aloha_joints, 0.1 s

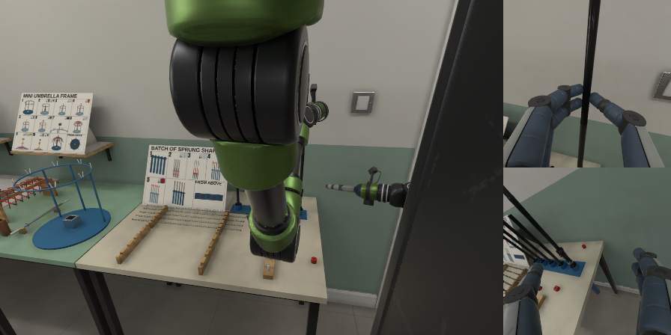R joints -5 15 79 81 -67 36, 703 -4 908, 77 51 -39, 42 -86 -30, 126, tips 0 -75 146, 12 74 147, -12 74 147. L joints -4 22 110 32 -47 67, 772 165 1209, 98 22 0, 22 -98 -1, 7, tips 0 11 145, 12 -13 147, -12 -13 147. Torso joints 598. Base. Camera -180 155 1364, 89 21 -40, 22 -97 -2
[-0.078, 0.391, 1.918, 0.560, -0.822, 1.161, 0.05, 0.000, 0.011, 0.145, 0.012, -0.013, 0.147, -0.012, -0.013, 0.147, -0.090, 0.270, 1.374, 1.418, -1.164, 0.630, 1.00, 0.000, -0.075, 0.146, 0.012, 0.074, 0.147, -0.012, 0.074, 0.147, 0.598, 0.000, 0.000, 0.000]

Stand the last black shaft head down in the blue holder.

[-0.078, 0.381, 1.912, 0.567, -0.809, 1.150, 0.00, 0.000, 0.004, 0.142, 0.012, -0.007, 0.144, -0.012, -0.007, 0.145, -0.090, 0.270, 1.374, 1.418, -1.164, 0.630, 1.00, 0.000, -0.075, 0.146, 0.012, 0.074, 0.147, -0.012, 0.074, 0.147, 0.598, 0.000, 0.000, 0.000]
